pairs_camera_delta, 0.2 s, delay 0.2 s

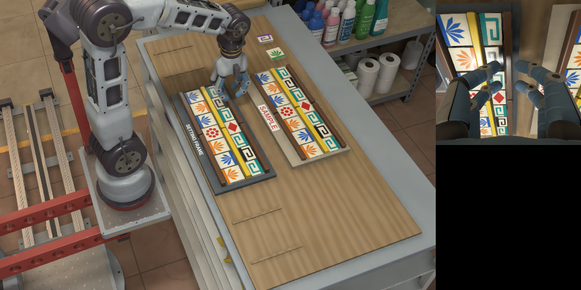R 36 -161 1547, 0 64 77, 93 -27 23, 21, tips 18 -19 146, 18 19 146, -18 19 147, -18 -19 146. Base. Camera 1165, 0 -64 -77

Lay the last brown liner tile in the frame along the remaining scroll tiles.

position x=-12 y=-45 z=-61 rotation rx=-0.1 ry=+0.0 rz=+0.0 grip=+29 thumb thumb_x=+0 thumb_y=-14 thumb_z=+0 index index_x=+0 index_y=+15 index_z=+0 middle middle_x=+0 middle_y=+14 middle_z=+0 ring ring_x=+0 ring_y=-14 ring_z=+0 | base forward=+0 left=+0 turn_left=+0.0
